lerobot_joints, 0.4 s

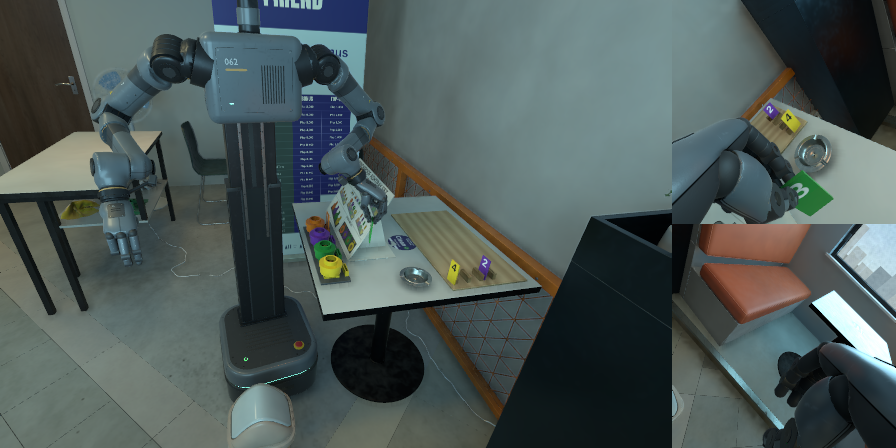R joints -37 47 -3 129 26 -46 18, 374 -369 988, -1 -2 -100, 100 9 -1, 34, tips 17 22 123, 26 72 125, 6 72 124, -13 40 67. L joints -18 55 -40 129 -10 -93 117, 337 317 969, 2 1 -100, -45 -89 -2, 0, tips 17 -38 123, 24 -55 125, 6 -54 124, -13 -42 57. Torso joints 865. Base. Camera 1210 -183 1484, -81 34 -48, 37 93 5
{"right_j1.pos": -37.0, "right_j2.pos": 46.9, "right_j3.pos": -2.5, "right_j4.pos": 128.6, "right_j5.pos": 26.3, "right_j6.pos": -46.4, "right_j7.pos": 18.1, "right_grip.pos": 35, "right_thumb_x.pos": 16.9, "right_thumb_y.pos": 21.7, "right_thumb_z.pos": 123.3, "right_index_x.pos": 25.8, "right_index_y.pos": 72.1, "right_index_z.pos": 124.9, "right_middle_x.pos": 5.6, "right_middle_y.pos": 71.9, "right_middle_z.pos": 124.3, "right_ring_x.pos": -13.1, "right_ring_y.pos": 40.3, "right_ring_z.pos": 66.7, "left_j1.pos": -18.4, "left_j2.pos": 54.5, "left_j3.pos": -40.2, "left_j4.pos": 129.4, "left_j5.pos": -10.1, "left_j6.pos": -92.8, "left_j7.pos": 116.8, "left_grip.pos": 0, "left_thumb_x.pos": 16.9, "left_thumb_y.pos": -38.3, "left_thumb_z.pos": 122.9, "left_index_x.pos": 24.2, "left_index_y.pos": -54.6, "left_index_z.pos": 124.5, "left_middle_x.pos": 5.6, "left_middle_y.pos": -54.2, "left_middle_z.pos": 124.2, "left_ring_x.pos": -13.5, "left_ring_y.pos": -41.9, "left_ring_z.pos": 57.1, "t1.pos": 864.7, "forward.pos": 0.0, "left.pos": 0.0, "turn_left.pos": 0.0}

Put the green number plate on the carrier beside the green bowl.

{"right_j1.pos": -36.9, "right_j2.pos": 46.8, "right_j3.pos": -2.7, "right_j4.pos": 128.4, "right_j5.pos": 26.2, "right_j6.pos": -46.3, "right_j7.pos": 18.1, "right_grip.pos": 36, "right_thumb_x.pos": 17.1, "right_thumb_y.pos": 21.5, "right_thumb_z.pos": 123.5, "right_index_x.pos": 25.9, "right_index_y.pos": 72.6, "right_index_z.pos": 124.8, "right_middle_x.pos": 5.6, "right_middle_y.pos": 72.0, "right_middle_z.pos": 124.3, "right_ring_x.pos": -13.3, "right_ring_y.pos": 40.3, "right_ring_z.pos": 66.8, "left_j1.pos": -22.6, "left_j2.pos": 44.7, "left_j3.pos": -51.8, "left_j4.pos": 124.0, "left_j5.pos": -23.3, "left_j6.pos": -99.5, "left_j7.pos": 129.6, "left_grip.pos": 1, "left_thumb_x.pos": 17.8, "left_thumb_y.pos": -47.5, "left_thumb_z.pos": 119.3, "left_index_x.pos": 23.2, "left_index_y.pos": -49.1, "left_index_z.pos": 122.5, "left_middle_x.pos": 5.6, "left_middle_y.pos": -49.9, "left_middle_z.pos": 122.3, "left_ring_x.pos": -13.2, "left_ring_y.pos": -41.2, "left_ring_z.pos": 57.6, "t1.pos": 866.3, "forward.pos": 0.1, "left.pos": 0.0, "turn_left.pos": 0.0}
